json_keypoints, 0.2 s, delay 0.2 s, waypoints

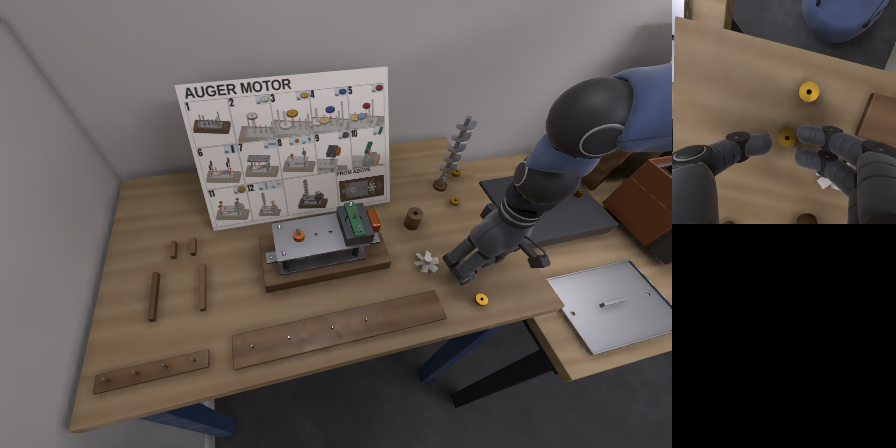R 690 -380 21, 0 0 -100, 3 100 0, 27, tips 0 -26 159, 15 24 160, -15 24 160. Base. Camera 530 34 588, 53 -28 -80, -42 -91 4
{"arm": {"points": [689.5, -380.1, 140.7, 689.4, -403.9, 20.8, 690.6, -357.1, 20.6], "thumb": [0.0, -25.5, 158.7], "index": [15.2, 23.9, 159.7], "middle": [-15.2, 23.8, 159.8]}, "base": [0.0, 0.0, 0.000]}

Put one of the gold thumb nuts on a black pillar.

{"arm": {"points": [688.2, -380.6, 125.8, 688.6, -403.8, 5.8, 689.8, -357.8, 5.7], "thumb": [0.0, -24.8, 158.8], "index": [15.2, 24.0, 159.6], "middle": [-15.2, 23.9, 159.7]}, "base": [0.1, 0.1, 0.001]}
